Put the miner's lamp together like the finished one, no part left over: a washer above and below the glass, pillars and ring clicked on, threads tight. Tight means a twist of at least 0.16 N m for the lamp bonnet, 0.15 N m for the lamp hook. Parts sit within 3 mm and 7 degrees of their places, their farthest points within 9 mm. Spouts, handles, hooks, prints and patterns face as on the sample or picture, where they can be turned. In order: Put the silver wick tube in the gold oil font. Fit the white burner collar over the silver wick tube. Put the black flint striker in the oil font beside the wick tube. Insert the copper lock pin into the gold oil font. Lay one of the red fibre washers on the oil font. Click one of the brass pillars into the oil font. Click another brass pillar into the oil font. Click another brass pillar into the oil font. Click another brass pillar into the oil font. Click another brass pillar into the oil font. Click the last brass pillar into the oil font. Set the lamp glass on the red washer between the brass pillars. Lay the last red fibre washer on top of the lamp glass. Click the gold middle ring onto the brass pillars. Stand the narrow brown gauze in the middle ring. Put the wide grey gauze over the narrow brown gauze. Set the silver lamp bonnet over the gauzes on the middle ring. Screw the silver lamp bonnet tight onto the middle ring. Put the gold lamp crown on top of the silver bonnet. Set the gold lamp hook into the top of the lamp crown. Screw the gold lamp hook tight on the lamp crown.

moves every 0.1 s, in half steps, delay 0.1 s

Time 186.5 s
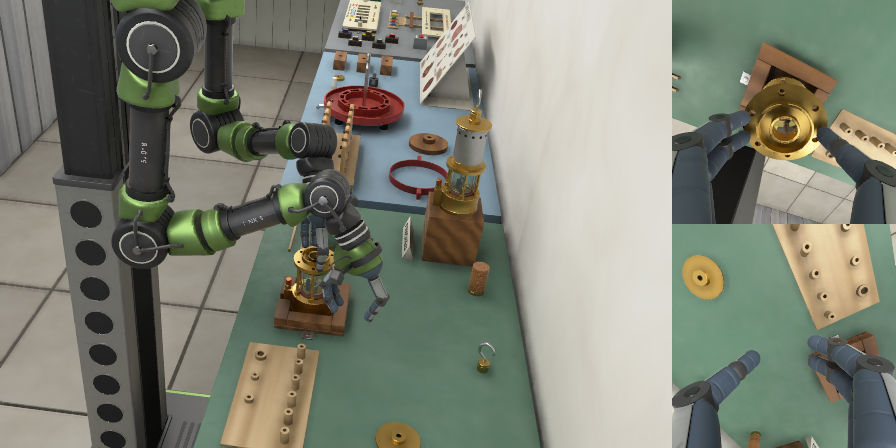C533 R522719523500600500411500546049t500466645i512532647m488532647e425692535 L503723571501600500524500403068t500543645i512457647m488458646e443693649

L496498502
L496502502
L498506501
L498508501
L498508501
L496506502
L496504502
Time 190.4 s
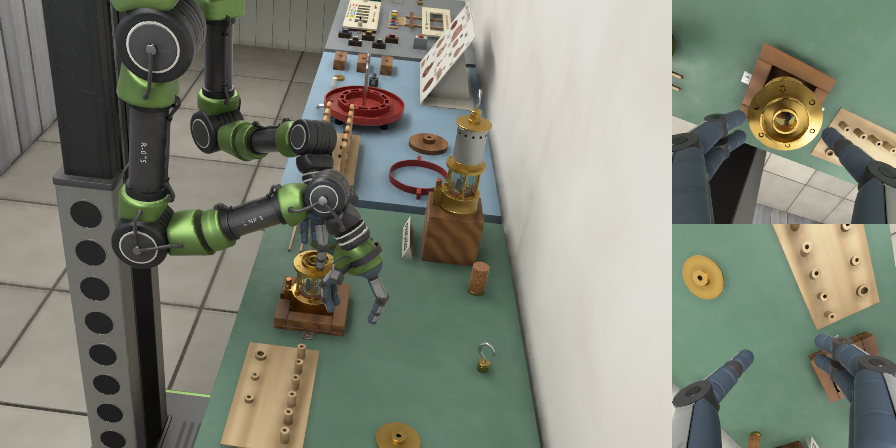C533 R522719523500600500411500546074t500454649i512545650m488545650e425692535 L503721571501600500524500403078t500548645i512453647m488453647e443693649

Rt500477497i500523497
Rt500488497m500511497
hold
hold
Rt500504500i500497500m500496500 L515500505500498500500t500496500i500504500m500504500
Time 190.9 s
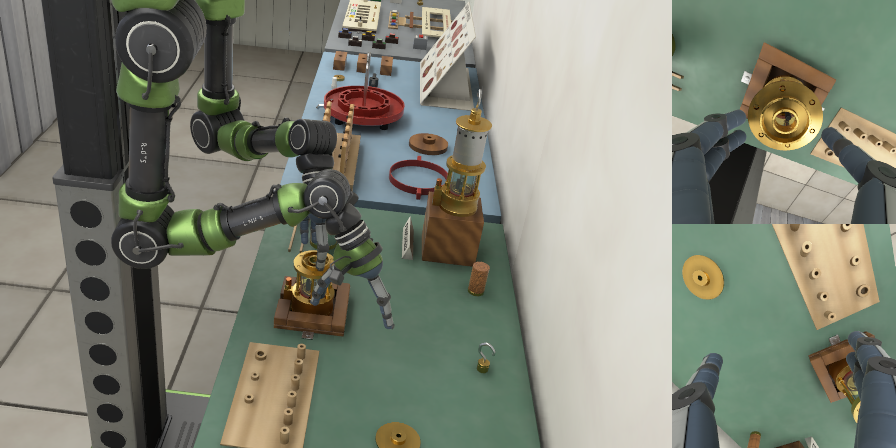C533 R522719523500600500411500546126t500425646i512573647m488574647e425692535 L503721571501600500524500403078t500548645i512453647m488453647e443693649

Rt500512500i500489500m500488500 L535502512500494500500t500488500i500512500m500512500
Rt500512500m500488500 L564504519500490500500t500488500i500512500m500512500
Rt500510499i500490499m500489499 L586506525500486500500t500497500i500502500m500502500
Rt500510499i500491499m500489499 L607506529500484500500t500489498i500509499m500509499
Rt500511500i500490500m500488500 L618508534500484500500t500498500i500502500m500502500
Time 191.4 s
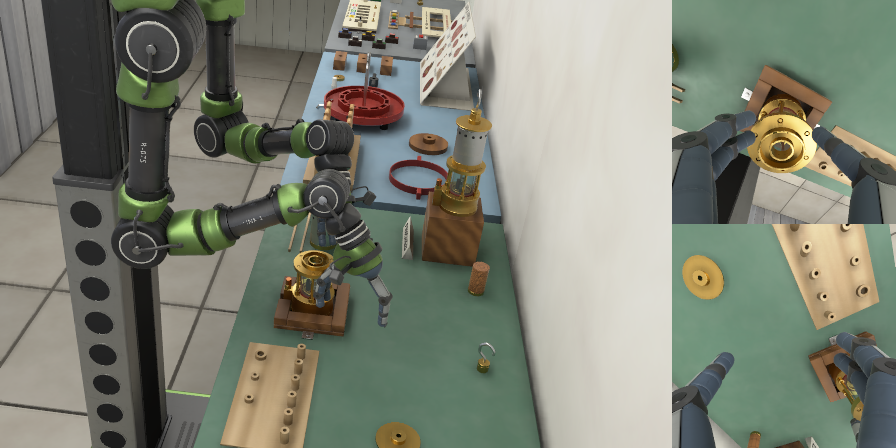C533 R522719523500600500411500546102t500440646i512560647m488558647e425692535 L515722575501600500530500405059t500538645i512463647m488462647e446693645

Rt500512500i500489500m500487500 L623508536500482500500t500488498i500510499m500510499
Rt500512497i500488499m500487495 L626510537500482500500t500501501i500501500m500501500
Rt500512492i500489495m500488490 L625508535499482498500
Rt500513486i500488489m500487485 L625508535501482497500
Rt500512487i500487485m500489489 L626508537501482497500
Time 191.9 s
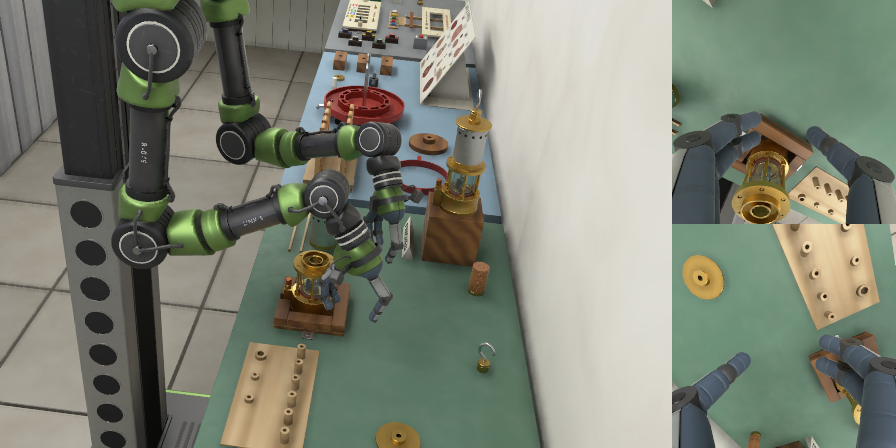C533 R522719523500600500411500546063t500459640i512542644m488537639e424692535 L542725582500600500542500409048t500533645i512468646m488468646e459692637

Rt500511492i500489489m500490494 L626508537502482499500
Rt500504496i500491494m500497498 L626508537500482500500
Rt500503499i500497499m500496500 L625508535499482498500
Ri500499500m500499500 L625508535499480498500
Rt500504499i500499499m500497499 L625508535499480498500
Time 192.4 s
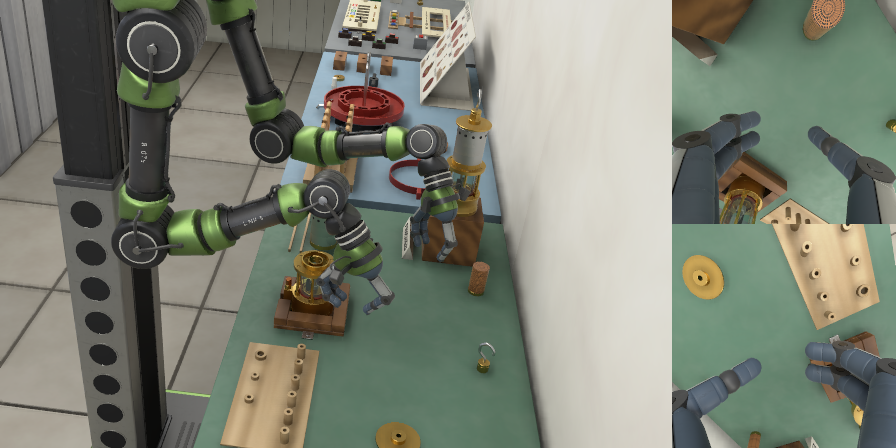C533 R522719523500600500411500546039t500471629i512528631m488526631e424692535 L572727590500600500556500417049t500534646i512468646m488468646e482686632

Rt500503500i500498500m500499500 L626506537499482498500
Rt500503499i500497499m500497499 L621510537499482498500
Rt500501500i500498500m500500501 L601524530502482499500
L576540523502484499500
L544546512501488497500
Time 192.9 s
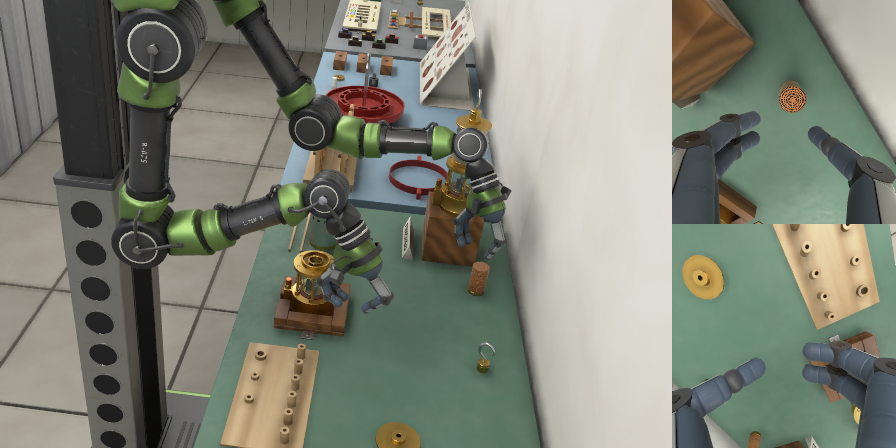C533 R522719523500600500411500546034t500474629i512525630m488525631e424692535 L597732597499600500566501425049t500534646i512468646m488468646e502674631

L518542506499492498500
Rt500500501 L501528502
hold
hold
hold
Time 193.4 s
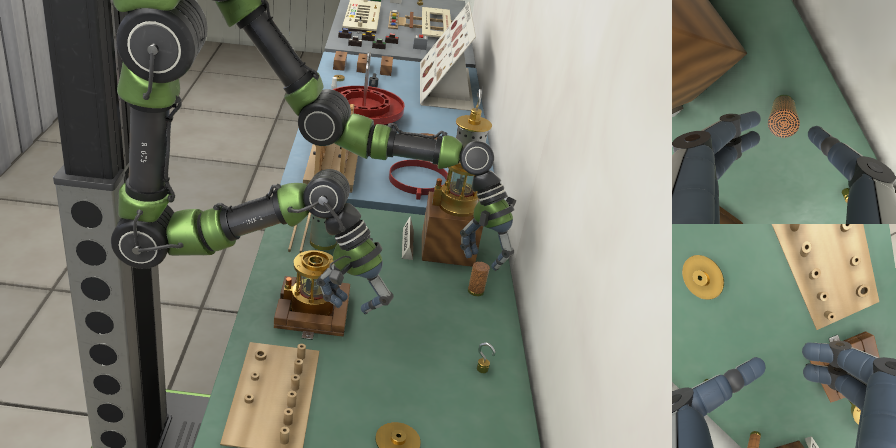C533 R521719523500600500411500546034t500474630i512525630m488525631e424692535 L599737597499600500569500428049t500534646i512468646m488468646e504673631

hold
L497504499
L497514497
L497536497499502498500
L497554499
L498548501
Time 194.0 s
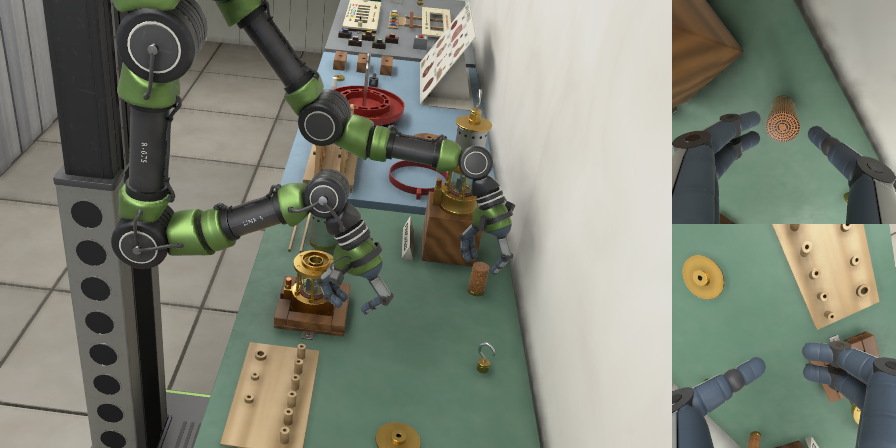C533 R522719523500600500411500546034t500474630i512525630m488525631e424692535 L599741597500600500569500427049t500534646i512468646m488468646e504673630

hold
hold
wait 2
Lt500496500i500503501m500504501
Lt500495500i500504501
Lt500495500i500505500m500505500
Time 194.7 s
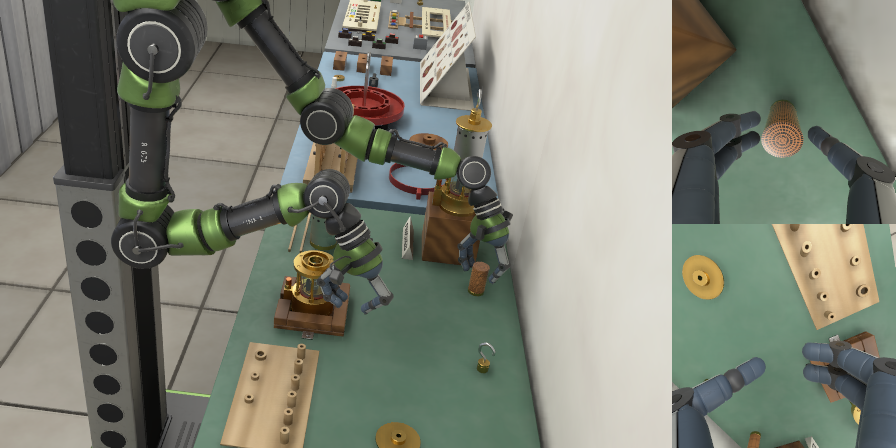C533 R521719523500600500411500546034t500474630i512525630m488525631e424692535 L599746597500600500568500427048t500533646i512468646m488468646e505672630

Lt500495500i500506500m500506500
Lt500495500i500506500m500506500
Lt500495500i500505500m500505500
Lt500495500i500505500m500506500
Lt500499500i500501500m500502500
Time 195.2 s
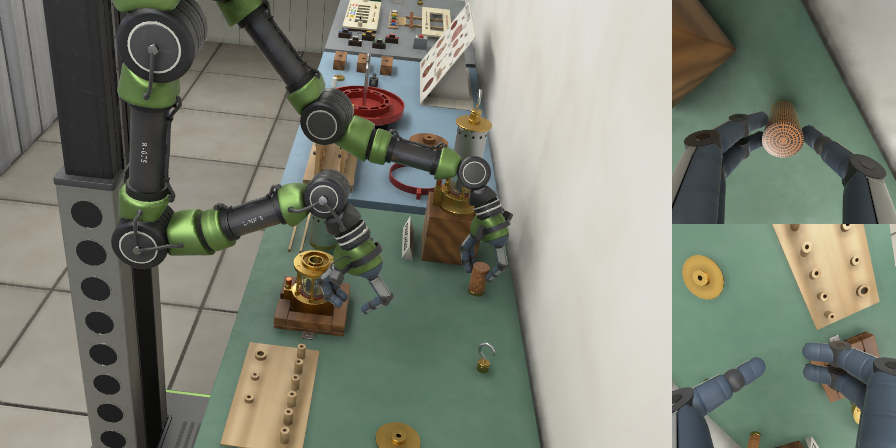C533 R522719523500600500411500546034t500474630i512525630m488525631e424692535 L599746597500600500568500427032t500525646i512476647m488476647e505672630

Lt500496499i500503499m500504499
Lt500492497i500506498m500506498
L497496499t500491497
L497480499t500491497i500507498m500507498
L496462500500502500500t500492498
L479438496500504500500
